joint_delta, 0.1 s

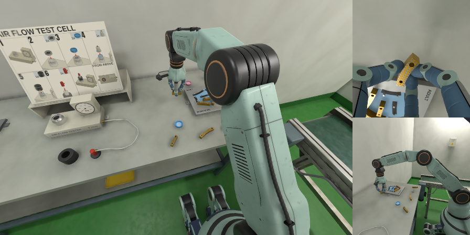R joints -6 31 64 -1 74 24, 586 59 900, -1 0 -100, 95 -30 -1, 6, tips 0 -20 146, 6 4 146, -5 4 146. Torso joints 122. Base. Head -14 52. Camera 63 192 1364, 60 -15 -79, -24 -97 0

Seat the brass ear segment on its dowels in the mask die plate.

R517485511503504287498t500514494i484491489m516490488 B500500500 E499499
